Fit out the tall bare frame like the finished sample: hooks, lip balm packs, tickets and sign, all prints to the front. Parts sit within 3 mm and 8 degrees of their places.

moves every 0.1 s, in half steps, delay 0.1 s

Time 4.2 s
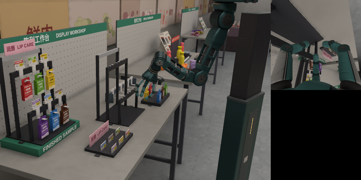C518 R518637640463591483501482402044t500469652i526515652m474515652e597610647

B500500430
B500500436
B500500442
B500500450
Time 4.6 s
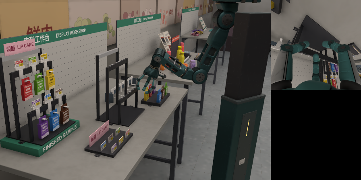C518 R521637666460591491480482404044t500469652i526515652m474515652e600610656

B500500459
B500500470
R500500498 B500500480
B500500491
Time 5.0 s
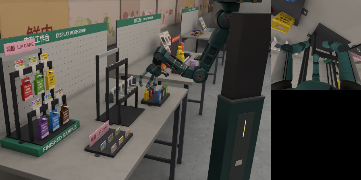C518 R525637681460591497468482407044t500469652i526515652m474515652e602610661

R498500498 B504500498
B513500501
B526500501
B537500500
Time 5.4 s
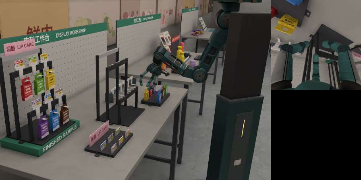C518 R525636684459591498466483407044t500469652i526515652m474515652e602610663

B547500500
B555500500
B561500501
B563500501
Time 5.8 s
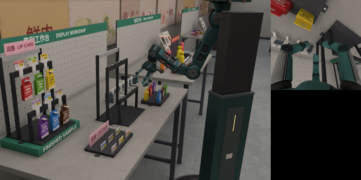C518 R518637703459591498466483408044t500469652i526515652m474515652e594610681

B564500500
B562500500
B558500500
B552500500
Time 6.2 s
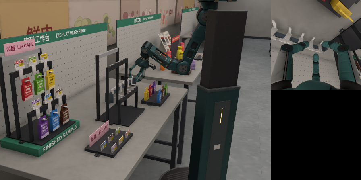C518 R507637729460591497466482408044t500469652i526515652m474515652e583610707

B543500500
B533500500
B522500500
B510500500
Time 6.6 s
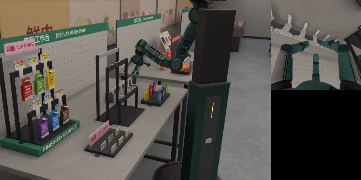C518 R499637747460591497466482408044t500469652i526515652m474515652e576610725

hold
hold
R493502487502488498500 B500500500
R482506480505472494500
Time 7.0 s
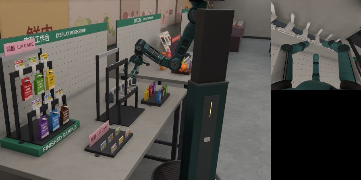C518 R498637749460591497466482407044t500469652i526515652m474515652e575610727

R473510471507458491500
R468514462509448489500
R465514454511444489500
R465512450513442491500
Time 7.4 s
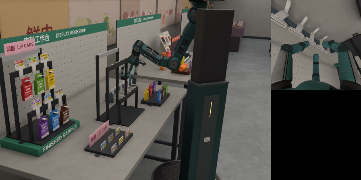C518 R493639743467594491494489401044t500469652i526515652m474515652e572608726

R465512450515442492500
R465512454515442494500
R463514454515440496500
R465514454514440498500
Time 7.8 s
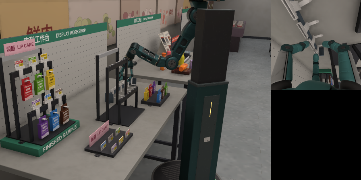C518 R485642732478597490537498407044t500469652i526515652m474515652e567607723

R465514452516442500500
R467514452516444502500
R467516452514444504500
R471516456513446506500
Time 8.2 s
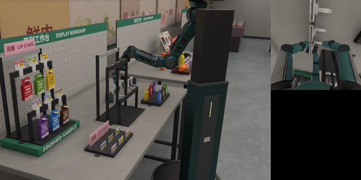C518 R478645721484598493574507433044t500469652i526515652m474515652e564605720

R478516467509458505500
R484512478506472503500
R493506487504486502500
hold
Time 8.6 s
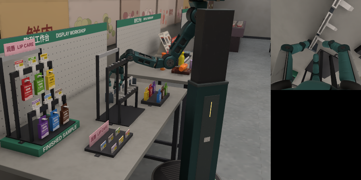C518 R472648714484599496591514461044t500469652i526515652m474515652e562604719

hold
hold
R500500502
hold
R500500502
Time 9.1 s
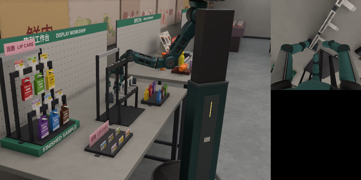C518 R472649713483598496592515463044t500469652i526515652m474515652e563604719

R500500502
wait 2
R498516502498498498500
R496534504
R496540504
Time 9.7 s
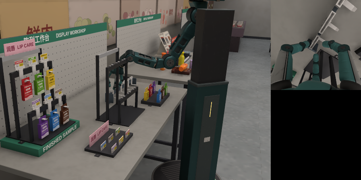C518 R472650714483599495592514463044t500469652i526515652m474515652e563604719

R498536502t500503500i498499500m502499500
R504528500t500508500i494496500m506496500
R508520497t500512500i490494500m510494500
R508512497t500512500i490494500m510494500
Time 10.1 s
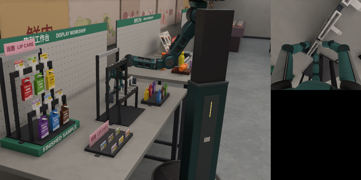C518 R471658714484599495592513463040t500472652i525514652m475514652e563604719

Rt500499499i490494500m510494500
Rt500504498i499500500m501500500
Rt500509496i496498497m504498497
Rt500517494i491495493m509495493
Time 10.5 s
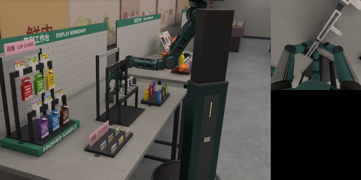C518 R472659714483598495592514463023t500474653i514508652m486508652e563605719

Rt500520491i485492490m515492490
Rt500519492i488493493m512493493
R506500497t500519492
R504492498
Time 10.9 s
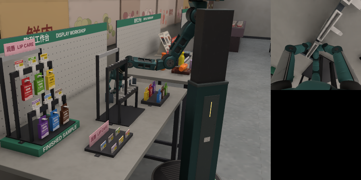C518 R472659714483598495592514463012t500477653i508505647m492505647e563605719

R500480500
R506470499
R515466496
R531466493500496500500
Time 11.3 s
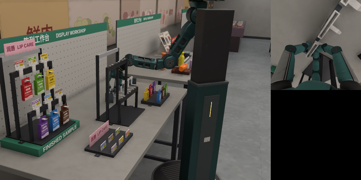C518 R472655714484599495592514463010t500476653i507504647m493504647e563605719

R543464493498494498500
R563464491496494496500
R578462487497492494500
R585462476499492492500
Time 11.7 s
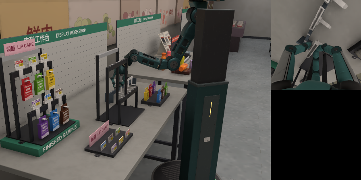C518 R482648712485599493593512466010t500476653i507504647m493504647e571608720

R587462464501494490500
R584464453503496488500
R577464444503498488500
R572464438503500490500
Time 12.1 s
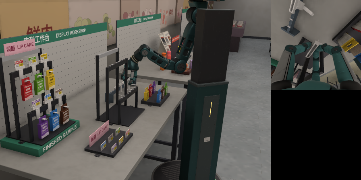C518 R501639705491599493595507471010t500476653i507504647m493504647e580611719

R566466431503500490500
R557468422503500492500
R544472412501502494500
R523478404
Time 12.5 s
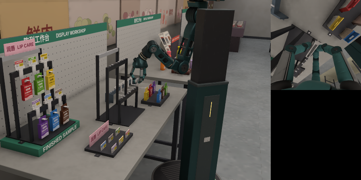C518 R515632690497600496596502471010t500476653i507504647m493504647e582611714

R503484400500502500500
R485492400500502502500
R473496402498504504500
R465500405497504506500
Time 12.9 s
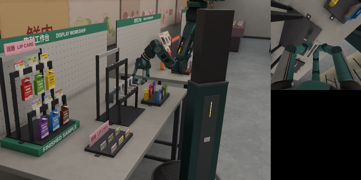C518 R517628669497600496595502469010t500476653i507504647m493504647e577607702

R460502407497504508500
R456504406497504508500
R454506408497504508500
R454508412497504510500
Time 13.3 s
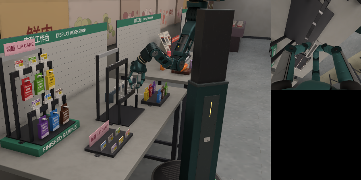C518 R508629648492600496594506466010t500476653i507504647m493504647e570599689

R455510420497504510500
R463510437
R473508459500502504500
R486504480
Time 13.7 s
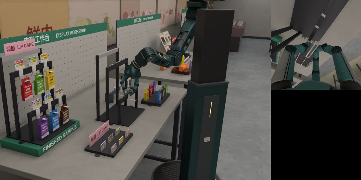C518 R499631630487599495593510464010t500476653i507504647m493504647e564589677

hold
R500498502498500502500
hold
hold
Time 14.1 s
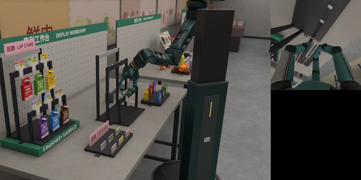C518 R497631628486599495592511463010t500476653i507504647m493504647e563586675

R488506503502500504500
R477512505503500506500
R481516504502500504500
R492520503
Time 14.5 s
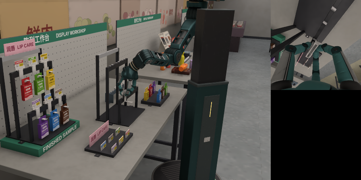C518 R494633629483598496592514463010t500476653i507504647m493504647e562586675

R498522502500500502500
R500520502
R500512500
hold
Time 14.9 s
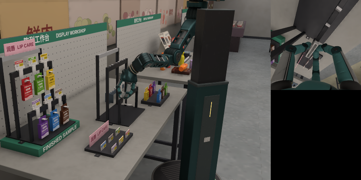C518 R493637629482598496592515463010t500476653i507504647m493504647e562586676

hold
Ri493496496
Rt500514494i498499499m502499499
Rt500505497i508505503m492505503
Rt500498499i515509505m485509505
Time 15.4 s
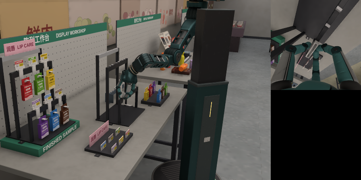C518 R493637629482598495592515463010t500476653i507504647m493504647e562586676

Rt500497499i516509505m484509505
Rt500496500i513507504m487507504
Rt500498500i505503501m495503501
hold
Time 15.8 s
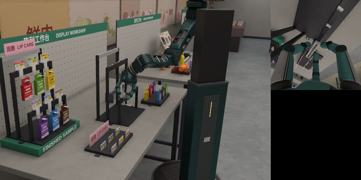C518 R493638629482598496592515463035t500473652i522513652m478513652e562586676

Ri499500500
hold
hold
hold
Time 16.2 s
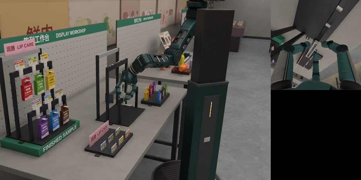C518 R493638629482598496592515463038t500473652i524514653m476514652e562586676

R502484500
R504468500t500497500i503502499m497501500
R506462501
R507464507i503501500
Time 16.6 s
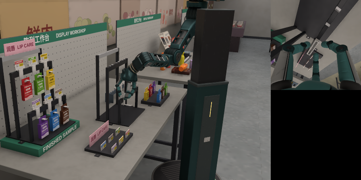C518 R494634629482598495592515463038t500472652i524514653m476514652e562586676

R517470530500504502500
R530480558499508506500
R539488579497512508500
R544494592497514510500
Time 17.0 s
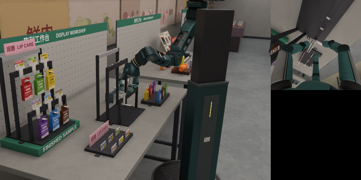C518 R497628635479598495590517460044t500470652i526515653m474515652e566592680

R543496600499514510500
R541498599499514510500
R535502601499514510500
R529504602501512508500
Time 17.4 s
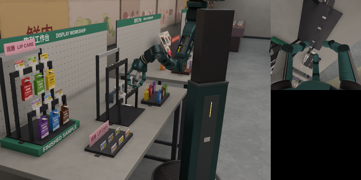C518 R507626656472596495584523451044t500470652i526515653m474515652e577605695

R518506605502508504500
R506508605502504502500
R492514604502500500500
R478520602502498498500
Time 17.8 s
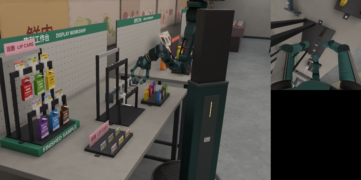C518 R511627679467594497580526446044t500470652i526515653m474515652e586611709

R463526596505494494500
R454530589505490491500
R444534584505488491500
R437536579507488491500
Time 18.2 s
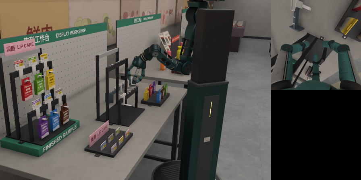C518 R504633700472596498583524450044t500470652i526515653m474515652e588613718

R433538575507490489500
R432540571507490489500
R432540569509490489500
R436538565509492489500
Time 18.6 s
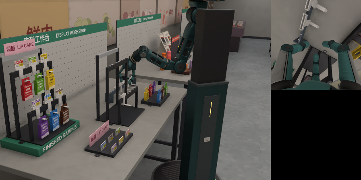C518 R490642717480598500589518459044t500470652i526515653m474515652e578611720

R448528550507494493500
R464520534507496495500
R482510516
R496502504
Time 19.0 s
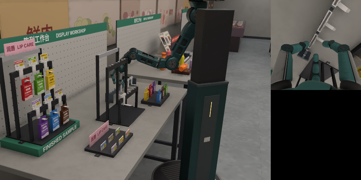C518 R479648729487599504592513464044t500470652i526515653m474515652e567607723

hold
hold
hold
hold
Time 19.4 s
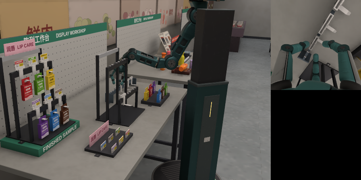C518 R478649729487599505592514464044t500470652i526515653m474515652e567606723

R500500498
R500500498
R500500498
hold
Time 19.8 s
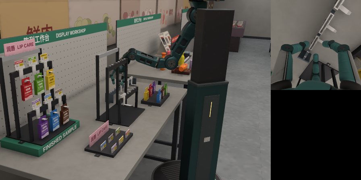C518 R478649729487599505592514464044t500470652i526515653m474515652e567606723

hold
hold
R498518502
R496534504
R498538504500498500500
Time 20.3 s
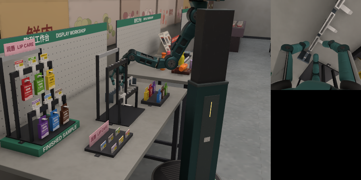C518 R478651729487599505592514464044t500470652i526515653m474515652e567606723

R500534502t500503500i497498500m502499500
R504530498t500508500i492496500m507496500
R508522497t500512500i489494500m510494500
R506512499t500512500i489494500m510494500
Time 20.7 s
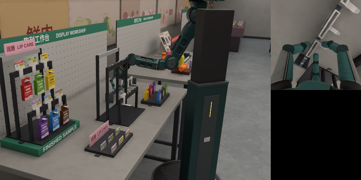C518 R478658729487599505593514465035t500474653i522513653m477513652e567607723

R506506499t500499499i489494499m510494500
Rt500504498i498499499m501499499
Rt500509496i495497496m505497496
Rt500517493i490494492m510494492
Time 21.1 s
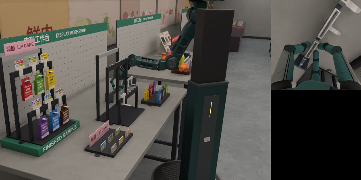C518 R478659729487599505593514465021t500474653i513507652m486508652e568607723

Rt500520492i486492490m514492491
Ri489494493m510494494
R506500499t500519492
R502490500
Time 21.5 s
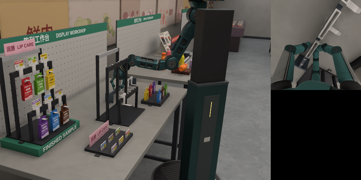C518 R478659729487599505593514465010t500476653i507504647m493504647e568607723

R502480500i492495495
R506470497m506497497
R517466494
R532464482
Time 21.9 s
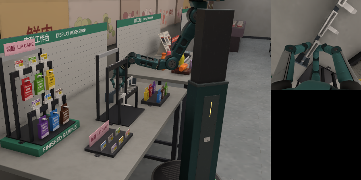C518 R479655729487599505593514465010t500476653i507504648m493504647e568607723

R544462469500500498500
R556462452501500494500
R565462439501500492500
R568464431499498492500
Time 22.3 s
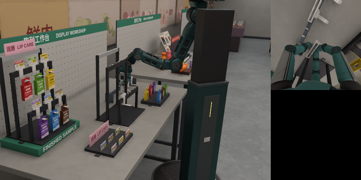C518 R489646721489599505593512465010t500476653i507504648m493504647e574609721

R568464429499498492500
R570464430501500492500i493494496
R568464429501500492500i493494496m505496497
R565466425501498492500i493494495m505496497
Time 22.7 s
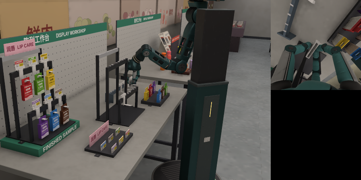C518 R505638706494600506594508466010t500476653i507504648m493504647e580611717

R559468420499498492500i493494495m505496497
R550470413i493494495m505496497
R537472406i493494495m505496497
R516480399i493494495m505496497
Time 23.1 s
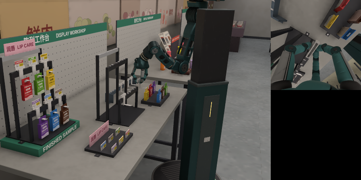C518 R517631688497600506594504467010t500476653i507504648m493504647e581610711

R496486397498502502500i493494495m505496497
R475494399498502504500i493493495m505496497
R461500403497502506500i493493495m505496497
R454506408497502508500i493493494m505495496
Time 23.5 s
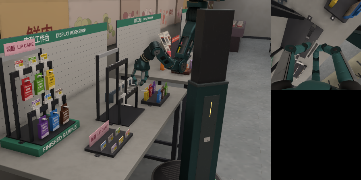C518 R515629665496600505594506465010t500476653i507504648m493504648e576606699

R453508416497502510500i493493494m505495496
R461510435499502508500i493493494m505495496
R471508456499502506500i494493495m505495497
R484504478i494493495m505495497
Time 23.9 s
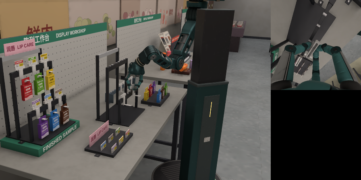C518 R505631649490599505593511464010t500476653i507504648m493504647e569598687

Ri494493495m505495497
R500500502i494493494m505495496
Ri494492495m505495496
Ri494492495m505495496
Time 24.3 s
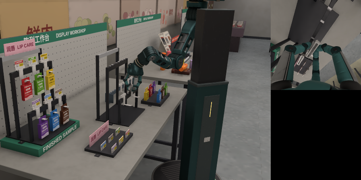C518 R504631647489599504592512463010t500476653i507504648m493504648e568597685

Ri494492495m505495496
R494504503498498502500i494492495m504495497
R483508508496498504500i494492495m504495497
R483514508495498506500i494492495m504495497
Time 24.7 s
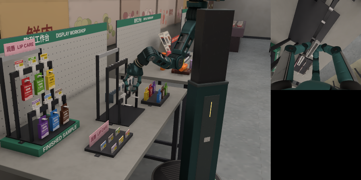C518 R503632648488599503593512464010t500476653i507504648m493504648e568597686

R491520505i494492495m504495496
R498522502i494492495m504495496
R498522500i494492495m504495496
R500518500i494492495m504495497
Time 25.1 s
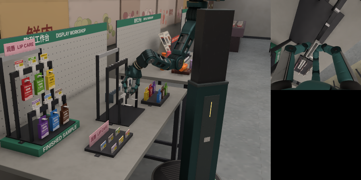C518 R501636648487599502593513464010t500476653i507504648m493504647e569598688

Ri494492495m504495497
Ri495491495m504495497
Ri495491495m504495497
Ri495491495m504495497
Rt500510496i497496497m502497498
Rt500501500i499500500m501500500
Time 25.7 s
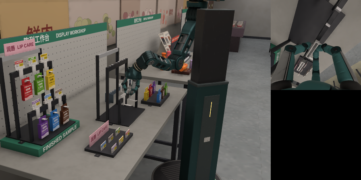C518 R501638648486599502592513464010t500476653i507504648m493504647e569599688

Rt500499500i501501500m499501500
Rt500498500i502501500m498501500
Rt500498499i502501500m498501500
Rt500498499i503502500m497502500
